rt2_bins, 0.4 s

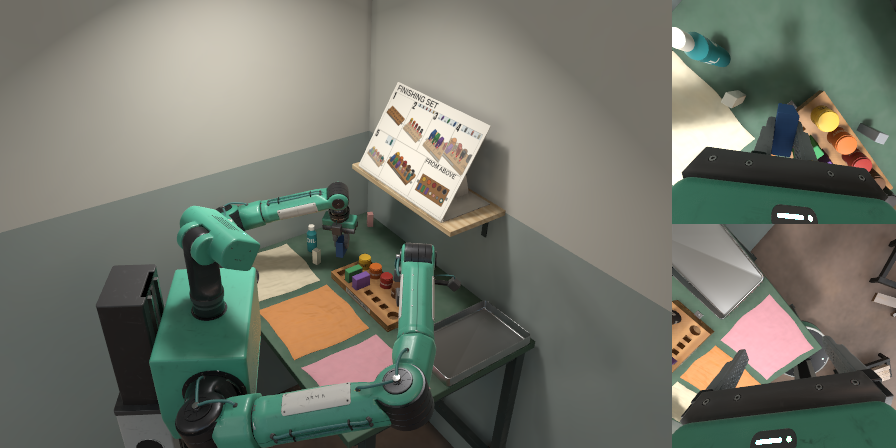R 534 68 267, 0 0 -100, 0 -100 0, 110. L 388 669 113, 6 14 -99, 94 -34 1, 25. Base. Camera 299 -1094 1321, 3 84 -54, 100 -5 -1

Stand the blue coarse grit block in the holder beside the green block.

0 128 128 128 128 128 128 0 132 115 127 128 128 78 207 128 128 128
